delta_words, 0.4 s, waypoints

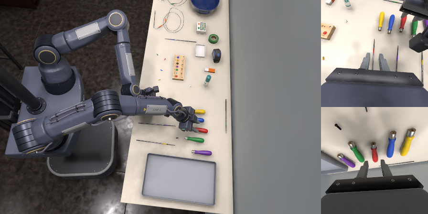R 213 1091 380, 60 79 -11, 22 -2 98, 36. L 40 1095 496, 67 75 3, 4 0 -100, 26. Base. Camera 1150, 3 91 41, 100 -3 0

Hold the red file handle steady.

R right 4 down 18 near 1 tipnear 2 ccw 1 L right 4 down 15 tipaway 0 B500500500
